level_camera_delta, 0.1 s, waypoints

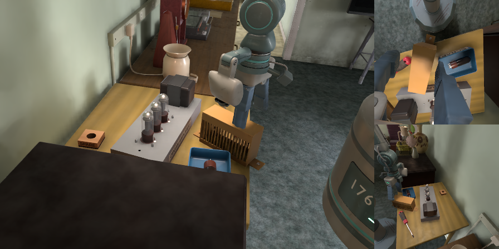R 152 392 605, 0 100 0, -68 0 -74, 75. Base. Camera 519, 4 56 83, 100 -7 0

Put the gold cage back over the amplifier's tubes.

R504503497500497499500 B500500500
